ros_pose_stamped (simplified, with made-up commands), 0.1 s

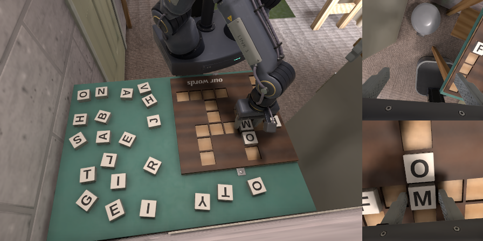R 496 -107 32, 0 0 -100, -28 -96 0, 53. L 501 201 244, 0 0 -100, 0 -100 0, 110. Base. Camera 697 -434 615, -44 20 -88, 38 92 1
right_pose: {position: {x: 0.4960, y: -0.1067, z: 0.0316}, orientation: {x: 0.990, y: -0.139, z: -0.001, w: 0.001}}
right_gripper: {position: 0.0529}
left_pose: {position: {x: 0.5008, y: 0.2008, z: 0.2444}, orientation: {x: -1.000, y: 0.000, z: 0.001, w: 0.000}}
left_gripper: {position: 0.1100}
base: {forward: 0.0000, left: 0.0000, turn_left: 0.000}

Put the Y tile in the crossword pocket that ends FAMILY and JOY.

right_pose: {position: {x: 0.4964, y: -0.1073, z: 0.0438}, orientation: {x: 0.990, y: -0.139, z: 0.000, w: 0.001}}
left_pose: {position: {x: 0.5007, y: 0.2007, z: 0.2444}, orientation: {x: -1.000, y: 0.000, z: 0.000, w: 0.000}}
base: {forward: 0.0000, left: 0.0001, turn_left: 0.000}
